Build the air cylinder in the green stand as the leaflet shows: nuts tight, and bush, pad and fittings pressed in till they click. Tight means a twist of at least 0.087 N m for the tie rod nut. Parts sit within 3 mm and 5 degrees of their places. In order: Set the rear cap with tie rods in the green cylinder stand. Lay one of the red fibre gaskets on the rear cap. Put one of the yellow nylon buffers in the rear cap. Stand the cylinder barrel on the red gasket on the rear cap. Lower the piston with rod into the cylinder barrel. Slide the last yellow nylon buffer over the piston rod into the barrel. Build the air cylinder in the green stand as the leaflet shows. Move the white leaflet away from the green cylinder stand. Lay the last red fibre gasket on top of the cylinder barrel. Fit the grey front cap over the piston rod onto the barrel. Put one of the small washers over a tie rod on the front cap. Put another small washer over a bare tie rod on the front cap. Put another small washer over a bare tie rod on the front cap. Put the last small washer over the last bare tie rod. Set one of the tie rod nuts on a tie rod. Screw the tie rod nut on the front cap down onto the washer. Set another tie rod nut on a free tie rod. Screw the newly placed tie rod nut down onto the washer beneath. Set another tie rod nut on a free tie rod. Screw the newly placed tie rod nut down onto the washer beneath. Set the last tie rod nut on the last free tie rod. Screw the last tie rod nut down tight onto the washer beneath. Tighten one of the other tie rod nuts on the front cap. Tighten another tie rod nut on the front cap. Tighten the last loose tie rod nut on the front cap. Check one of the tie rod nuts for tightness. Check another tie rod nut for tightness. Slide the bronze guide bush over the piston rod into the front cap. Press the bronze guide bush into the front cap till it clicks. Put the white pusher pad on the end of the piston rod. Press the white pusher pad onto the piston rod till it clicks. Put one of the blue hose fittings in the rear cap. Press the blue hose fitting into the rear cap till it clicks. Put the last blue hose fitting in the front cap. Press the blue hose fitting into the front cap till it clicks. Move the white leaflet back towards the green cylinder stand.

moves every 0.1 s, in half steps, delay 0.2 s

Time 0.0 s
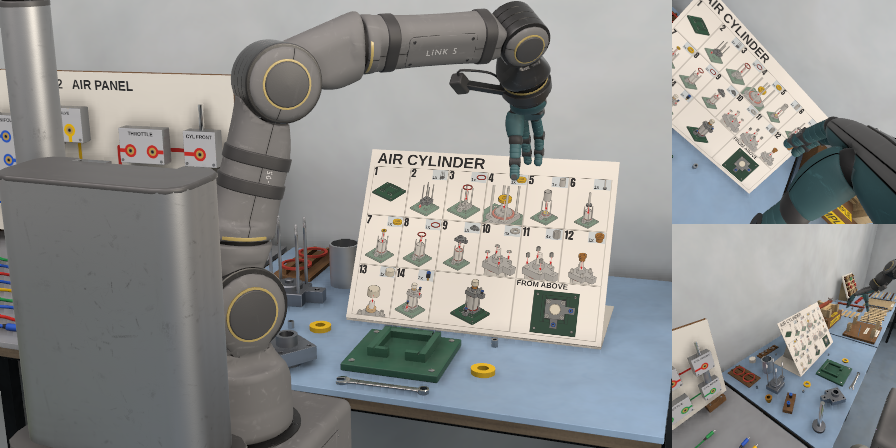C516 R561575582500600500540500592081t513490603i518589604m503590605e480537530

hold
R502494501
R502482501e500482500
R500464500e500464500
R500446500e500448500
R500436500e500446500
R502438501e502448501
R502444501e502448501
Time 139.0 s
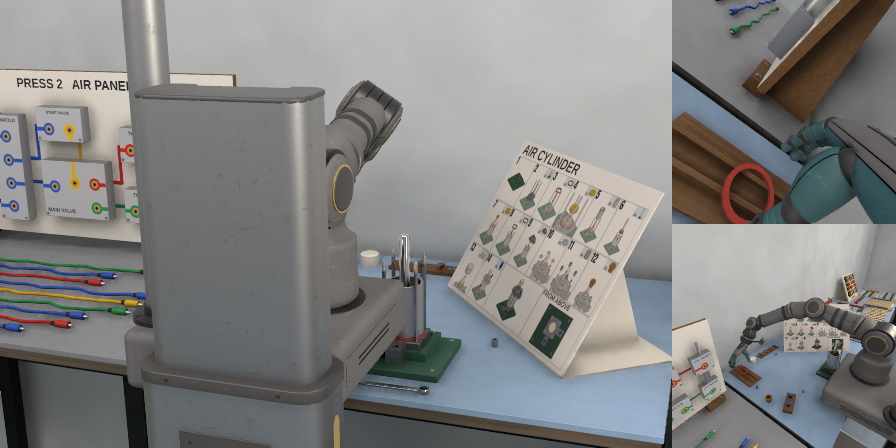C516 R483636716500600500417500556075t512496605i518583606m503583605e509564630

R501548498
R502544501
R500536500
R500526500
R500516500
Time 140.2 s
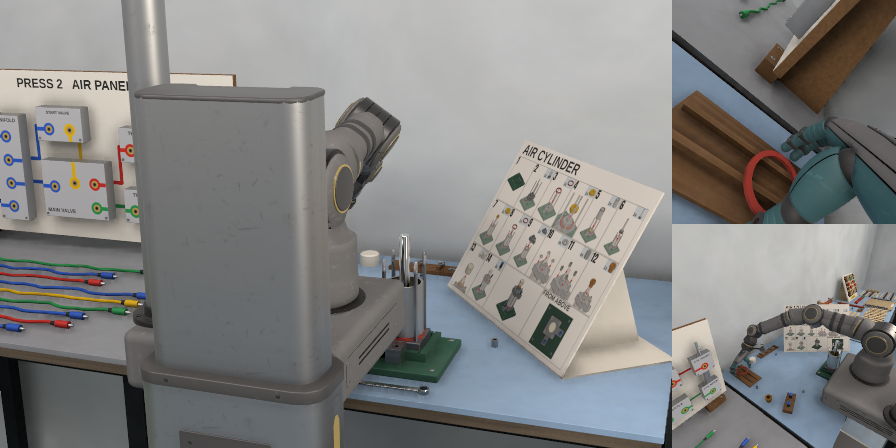C516 R483647716500600500417500556075t512496605i518583606m503583605e508571632

Rt500504500i500496500m500495500
Rt500504500m500495500
Rt500504500i500496500m500495500
Rt500504500i500497500m500495500
Rt500499500i500496500m499500500
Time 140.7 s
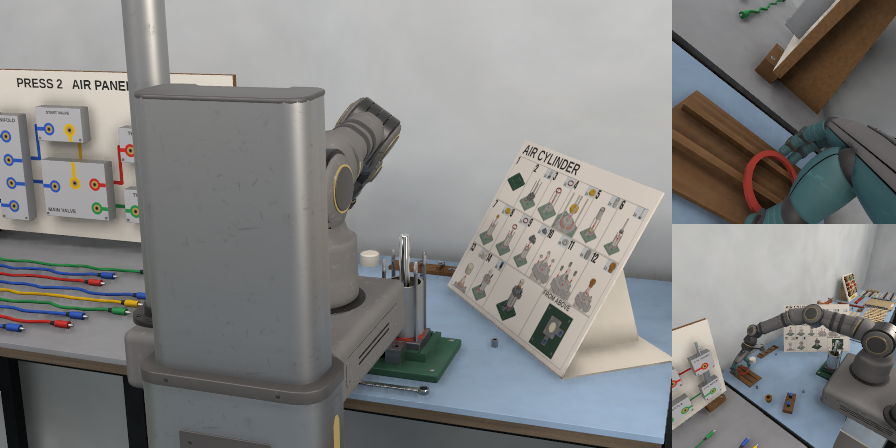C516 R483647716500600500417500556060t513503605i518576606m504575605e508571632

Ri500496500m500501500
hold
Rt500502500i500501500m500499500
Rt500507500i500499500m500497500
Rt501512500i500496500m500496499
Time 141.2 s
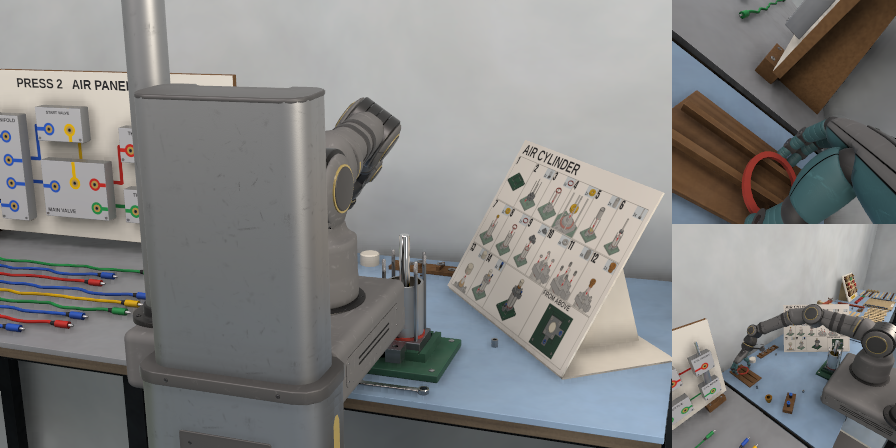C516 R483647716500600500417500556058t513502605i518572606m504574605e508571632

Rt501510500i500494500
Rt500509500i500493500m500495500
Rt500509500m500495500
hold
hold
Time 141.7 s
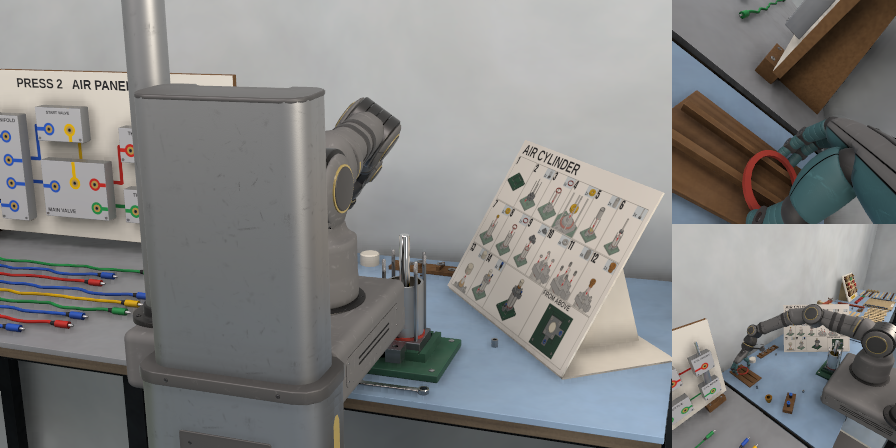C516 R483647716500600500417500556055t513505605i518572606m503573605e508571632

R501486498
R501472498
R503460499
R502460501
R500472500
R500484500
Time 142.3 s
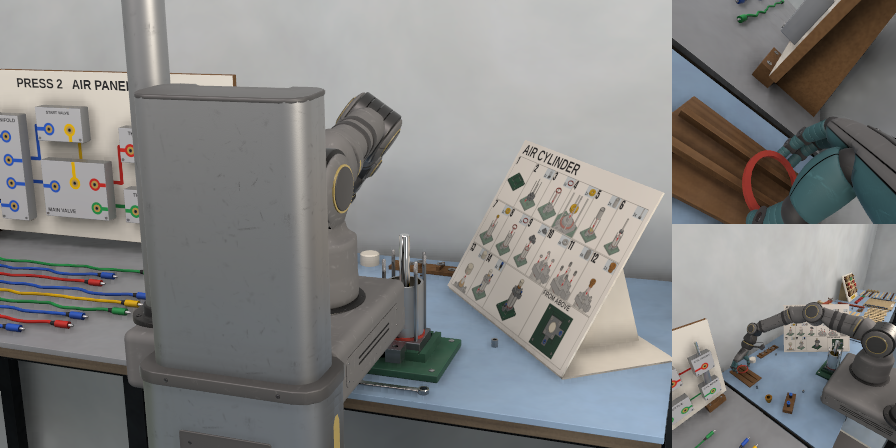C516 R483643716500600500417500556055t513505605i518572606m503572605e509568631

hold
hold
hold
B497499500
B489497500
B477493500
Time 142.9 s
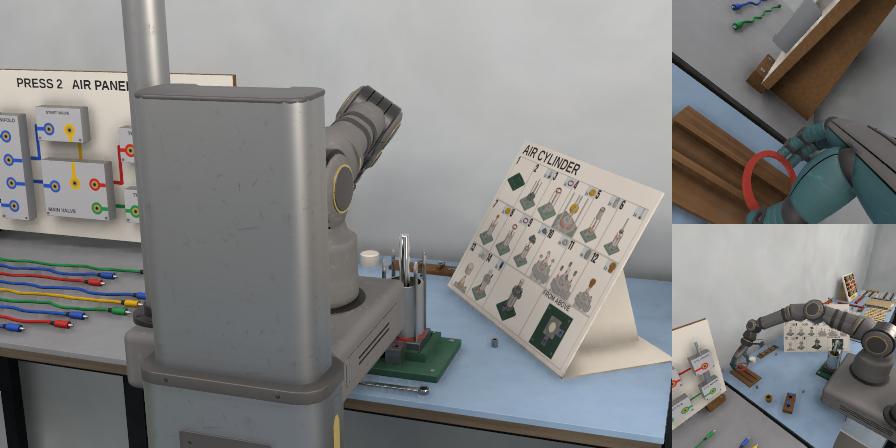C516 R483640716500600500417500556055t513505605i518572606m503572605e509566631

B465489500
B454486500
B445484500
B438482500
B434480500
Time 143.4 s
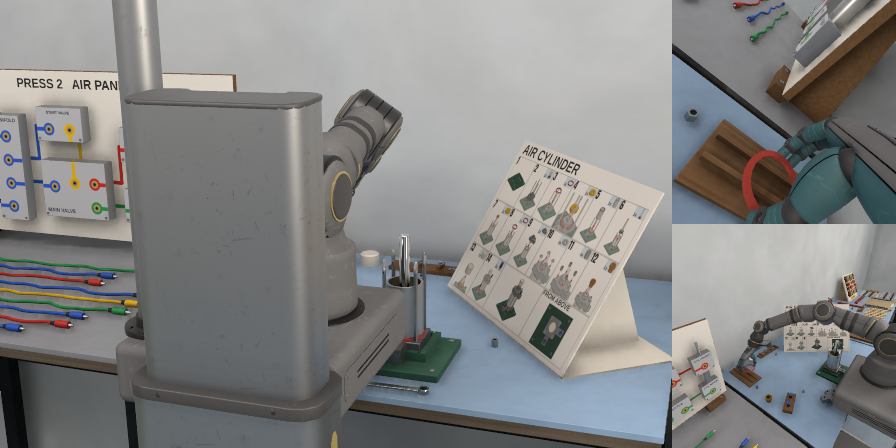C516 R483640704500600500417500556055t513505605i518572606m503572605e508566618

B432479500
B433479500
B436481500
B442483500
B450485500
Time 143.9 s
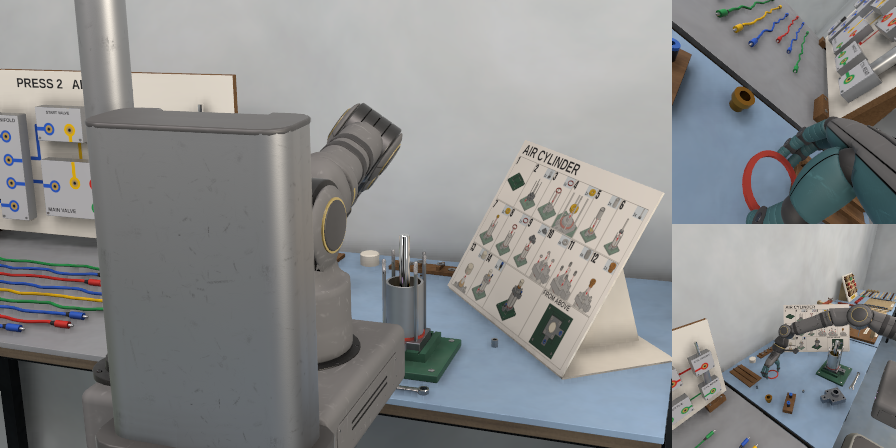C516 R481640670500600500417500556055t513505605i518572606m503572605e506566584

B460487500
B471491500
B484495500
R501502503
hold
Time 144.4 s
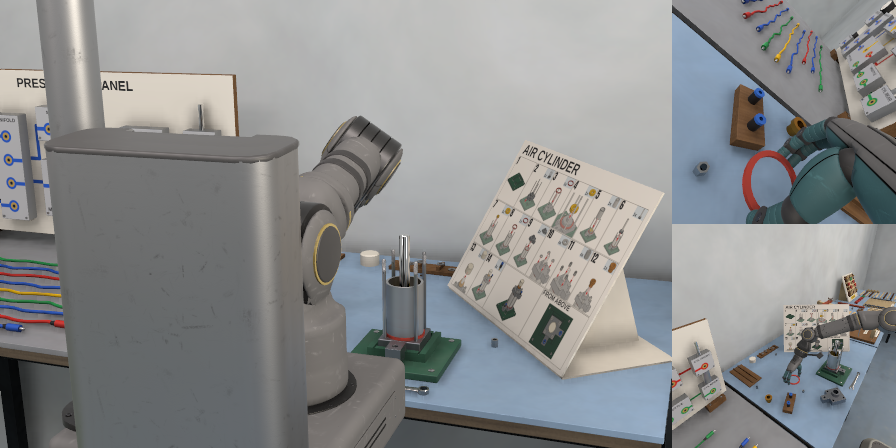C516 R479639645500600500417500556055t513505605i518572606m503572605e504566560

hold
hold
hold
R501468498
R500436500
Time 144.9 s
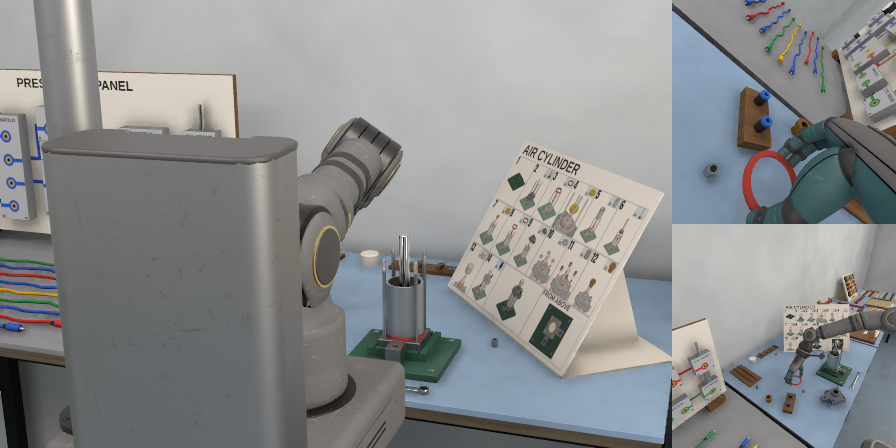C516 R479640644500600500417500556055t513505605i518572606m503572605e504566558

R500398500
R501380498
R503366499
R503362499
R501362498
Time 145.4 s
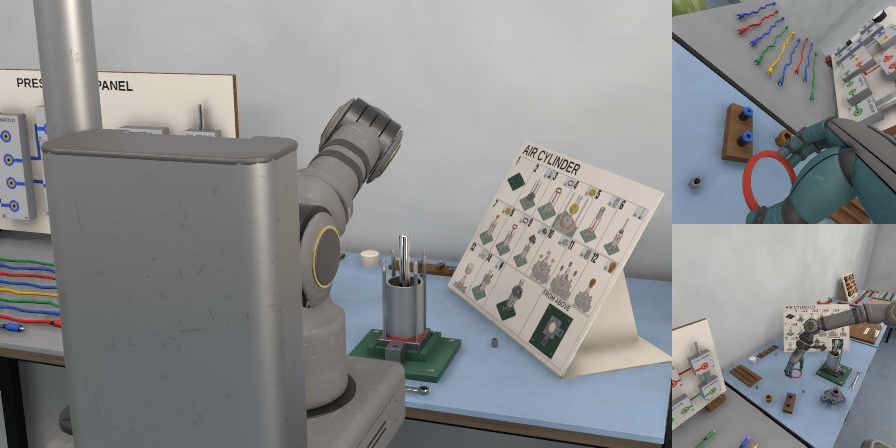C516 R479626644500600500417500556055t513505605i518572606m503572605e504558556

R503364497
R516372483500498500500
R534386467500494500500
R558412440500490500500
R577436422499486502500
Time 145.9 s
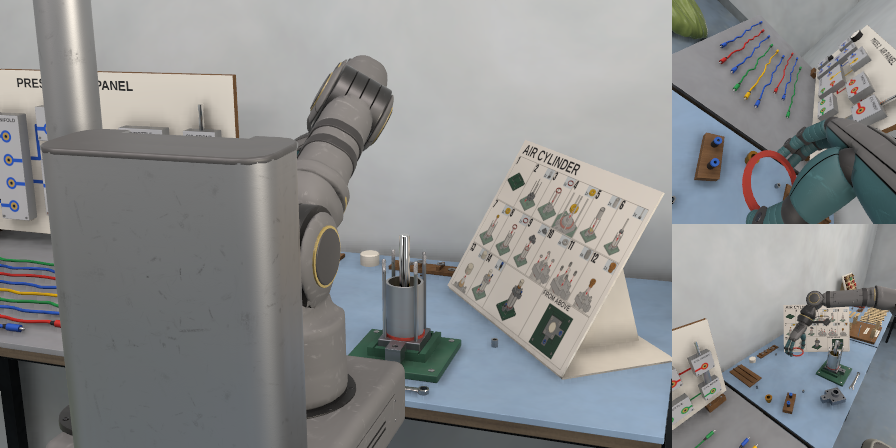C516 R480597643500600500417500555055t513505605i518572606m503572605e502548553

R590462408499484502500
R594478403499482502500
R595494401498482499500
R595504401498482499500
R595518401498482499500
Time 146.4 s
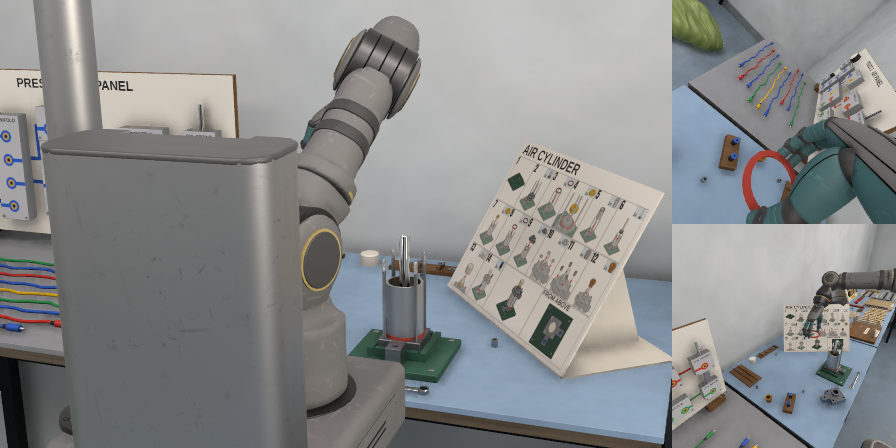C516 R495583628500600500412500547055t513505605i518572606m503572605e510536540

R593532405499484502500
R582556415500486500500
R566578433498488499500
R540592458498492499500
R519596480
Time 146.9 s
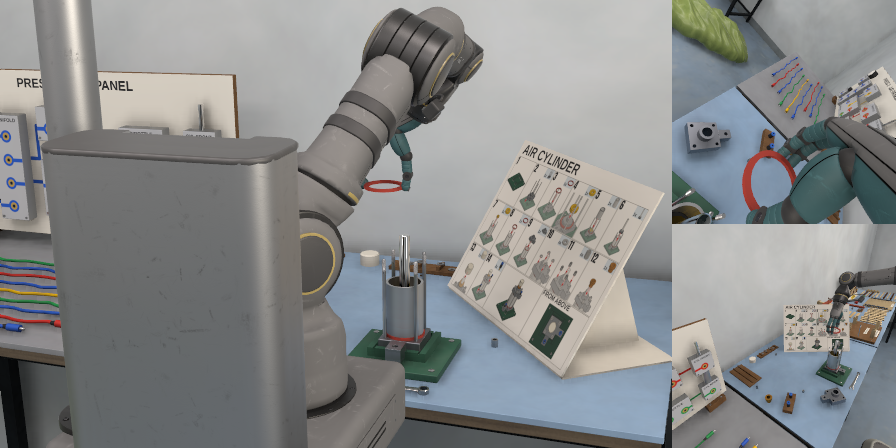C516 R515587607500600501407500536055t513505605i518572606m503572605e518530526

R506586496
R503568499
R500542500
hold
hold
